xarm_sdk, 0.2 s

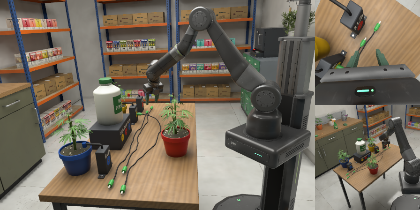R 282 -589 85, -3 -33 -94, -100 9 0, 50. Base. Camera 985 547 513, -52 -79 -32, -82 56 -5
arm.set_servo_cartesian([281.7, -588.7, 84.5, -179.9, -19.4, -95.3])
arm.set_gripper_position(388)
base.move(0.0, 0.0, 0.0)

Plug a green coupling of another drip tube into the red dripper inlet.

arm.set_servo_cartesian([258.5, -619.4, 77.2, -180.0, -20.0, -110.4])
base.move(-0.1, 0.1, 0.0)
